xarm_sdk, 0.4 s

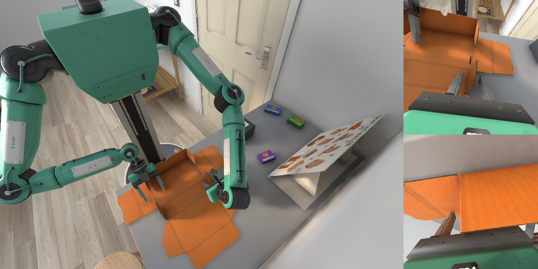R 438 -116 804, 64 1 -76, -2 100 0, 76. L 551 103 826, -74 3 -68, 4 100 0, 40. Base. Camera 848 -106 1557, -56 35 -75, 58 81 -5
right.set_servo_cartesian([438.2, -115.8, 804.5, 179.6, 40.1, -179.3])
right.set_gripper_position(588)
left.set_servo_cartesian([551.2, 103.2, 826.4, -179.9, -47.5, 177.3])
left.set_gripper_position(311)
base.move(0.0, 0.0, 0.0)

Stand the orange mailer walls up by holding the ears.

right.set_servo_cartesian([436.2, -117.5, 793.7, 179.7, 42.9, -179.7])
left.set_servo_cartesian([550.4, 103.7, 826.3, -179.6, -46.5, 177.1])
left.set_gripper_position(2)
base.move(0.1, 0.0, 0.0)
